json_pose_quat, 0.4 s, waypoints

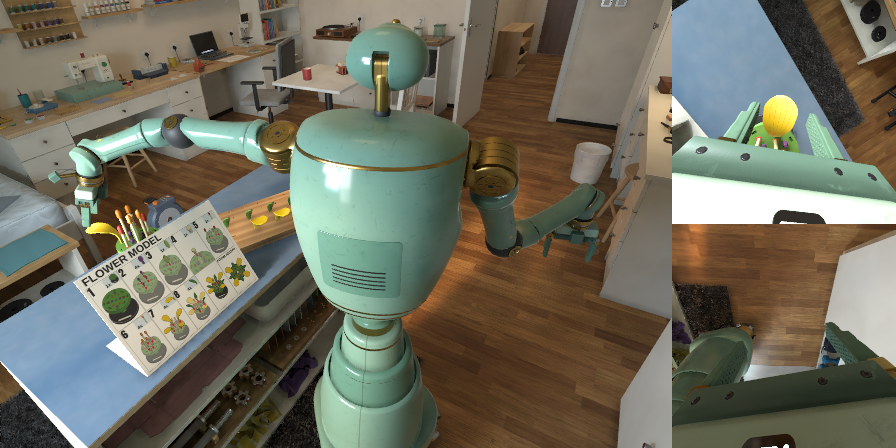R 350 -558 43, 0 -1 -100, 0 -100 1, 110. L -42 871 241, -15 31 -94, 88 48 1, 66. Base. Camera -783 -187 876, 78 27 -57, 29 -95 -5
{"right": {"position": [0.350, -0.558, 0.043], "rotation": [0.006, 1.000, -0.002, 0.001], "gripper": 0.110}, "left": {"position": [-0.042, 0.871, 0.241], "rotation": [0.147, -0.501, -0.847, -0.095], "gripper": 0.066}, "base": [0.000, 0.000, 0.000]}

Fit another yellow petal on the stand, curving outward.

{"right": {"rotation": [0.006, 1.000, -0.002, -0.002]}, "left": {"position": [0.012, 0.805, 0.290], "rotation": [0.118, -0.392, -0.907, -0.097]}}
